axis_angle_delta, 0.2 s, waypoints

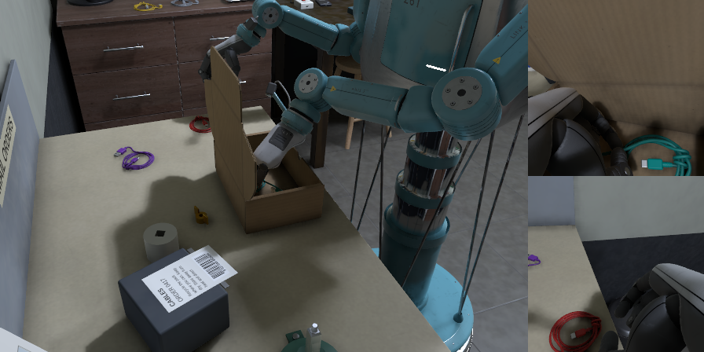R 373 -403 84, 38 34 -86, 54 -84 -9, 10, tips 17 29 106, 17 65 108, 6 43 75. L 480 -78 22, 19 -31 -93, -86 -50 -1, 0, tips 18 -38 106, 19 -51 108, 6 -45 63. Base. Camera 913 575 577, -47 -67 -57, -82 57 1

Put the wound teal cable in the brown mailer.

right position: 0.0 0.0 0.0; gripper: 1.0; thumb: 0.0 0.0 0.0; index: 0.0 0.0 0.0; middle: 0.0 0.0 0.0
left position: 0.0 0.0 0.1; thumb: 0.0 0.6 0.0; index: -0.1 -1.0 0.0; middle: 0.0 0.1 0.4
base: 0.0 0.0 0.0
